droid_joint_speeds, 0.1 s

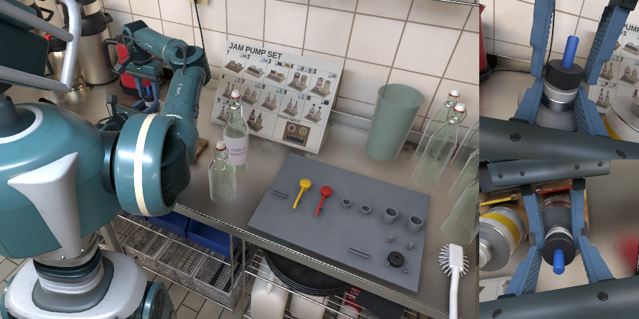R joints 95 3 -100 49 -80 86 -115, 584 -28 179, 0 0 -100, 33 94 0, 47. L joints 28 15 -53 94 -39 -28 -111, 582 -28 148, 90 -44 -1, -44 -90 0, 37. Torso joints 504. Base. Camera -400 -401 819, 73 6 -68, 7 -100 0

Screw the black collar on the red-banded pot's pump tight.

[-0.03, 0.07, 0.09, 0.10, -0.11, -0.02, -2.01, 0.57, 0.00, 0.00, 0.00, 0.00, 0.00, 0.00, 0.00, 1.00, 0.000, 0.000, 0.000, 0.00]
